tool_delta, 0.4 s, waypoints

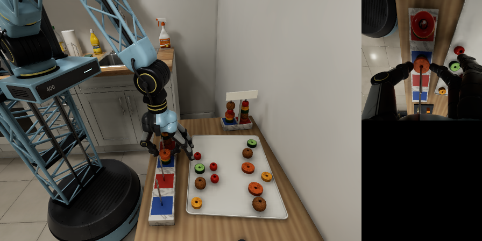R -92 462 496, 0 100 0, 100 0 -1, 39, tips 0 -33 176, 30 95 176, 0 29 178, -30 95 176. Camera 546, -4 56 83, 100 7 0

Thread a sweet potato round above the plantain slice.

R500500487500500500506t500496500i500500500m500504500r500500500
